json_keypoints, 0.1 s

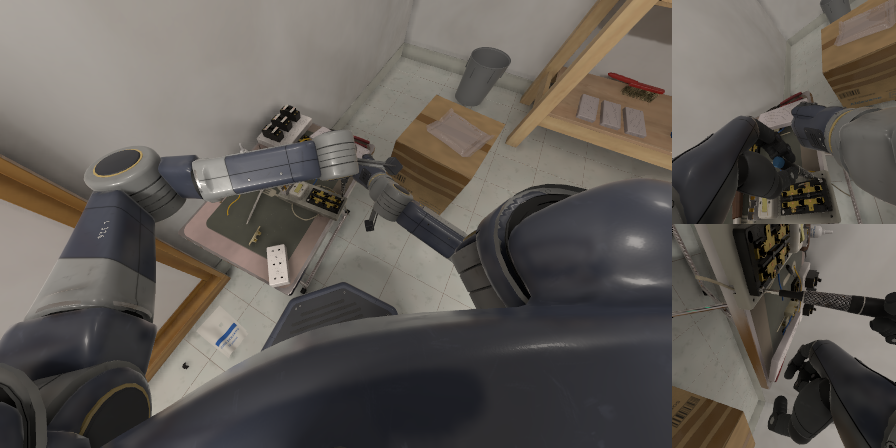R 490 -269 522, 52 -62 -59, 77 64 0, 13, tips 18 27 106, 18 67 108, 7 44 74, -10 40 66, -21 39 59. L 438 -156 609, 6 2 -100, -90 44 -4, 5, tips 18 -37 124, 23 -56 125, 6 -57 125, -10 -43 56, -22 -42 51. Camera 91 -20 1083, 42 -13 -90, -31 -95 0
{"right": {"points": [427.7, -195.2, 592.7, 477.3, -280.1, 522.0, 502.8, -258.8, 522.1], "thumb": [17.6, 27.1, 106.1], "index": [17.9, 66.9, 107.6], "middle": [6.6, 43.8, 73.8], "ring": [-10.2, 40.1, 66.1], "little": [-21.1, 38.9, 59.3]}, "left": {"points": [430.8, -158.7, 728.4, 426.9, -150.3, 608.1, 449.0, -161.1, 609.2], "thumb": [18.1, -36.9, 124.0], "index": [23.3, -56.0, 125.4], "middle": [6.1, -56.9, 124.8], "ring": [-10.3, -43.3, 56.0], "little": [-22.0, -41.8, 50.8]}}

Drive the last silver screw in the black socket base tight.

{"right": {"points": [427.9, -195.4, 592.3, 477.4, -280.4, 521.6, 502.9, -259.1, 521.7], "thumb": [17.5, 27.2, 106.1], "ring": [-10.2, 40.6, 65.8], "little": [-21.3, 39.3, 59.0]}, "left": {"points": [428.8, -153.4, 725.8, 430.4, -145.9, 605.6, 442.5, -161.7, 606.4], "thumb": [16.6, -51.5, 119.0], "index": [21.4, -48.3, 122.5], "middle": [5.9, -49.3, 121.4], "ring": [-10.7, -42.8, 55.5], "little": [-21.3, -41.0, 51.4]}}
